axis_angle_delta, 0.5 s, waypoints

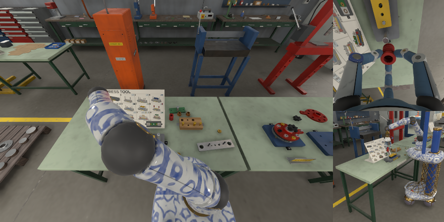R 347 420 1056, 0 1 -100, -76 65 0, 29, tips 0 -23 146, 19 11 145, -19 11 146. Base. Head 0 50. Camera 17 151 1604, 65 0 -76, 0 -100 0

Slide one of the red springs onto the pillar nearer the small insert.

position: 0.7 -1.9 -0.6; rotation: -0.69 0.00 -0.72 0.8; gripper: 1.4; thumb: 0.0 2.2 -1.1; index: -2.7 -1.5 -1.7; middle: 2.7 -1.5 -1.7
base: 0.0 0.0 0.0
head: -0.1 0.0
